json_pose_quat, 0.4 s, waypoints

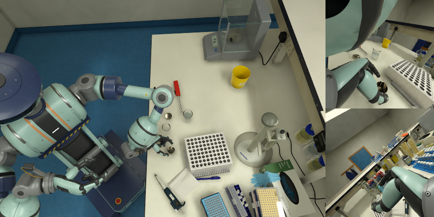R 433 42 1352, 0 96 -27, 100 1 1, 34, tips 15 13 124, 15 80 126, 6 44 74, -10 40 66. L 445 337 943, 73 33 -60, 42 -91 0, 34, tips 15 -13 124, 15 -81 125, 6 -44 74, -10 -40 66. Camera 759 98 2094, -39 29 -88, 70 71 -7
{"right": {"position": [0.433, 0.042, 1.352], "rotation": [0.426, -0.558, -0.567, -0.431], "gripper": 0.034, "thumb": [0.015, 0.013, 0.124], "index": [0.015, 0.080, 0.126], "middle": [0.006, 0.044, 0.074], "ring": [-0.010, 0.040, 0.066]}, "left": {"position": [0.445, 0.337, 0.943], "rotation": [0.095, -0.875, -0.190, -0.435], "gripper": 0.034, "thumb": [0.015, -0.013, 0.124], "index": [0.015, -0.081, 0.125], "middle": [0.006, -0.044, 0.074], "ring": [-0.010, -0.040, 0.066]}}

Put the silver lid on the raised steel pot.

{"right": {"position": [0.460, 0.113, 1.262], "rotation": [0.415, -0.544, -0.621, -0.382], "middle": [0.006, 0.044, 0.073], "ring": [-0.010, 0.040, 0.067]}, "left": {"position": [0.416, 0.351, 0.993], "rotation": [0.086, -0.896, -0.197, -0.388], "gripper": 0.035, "ring": [-0.010, -0.040, 0.065]}}
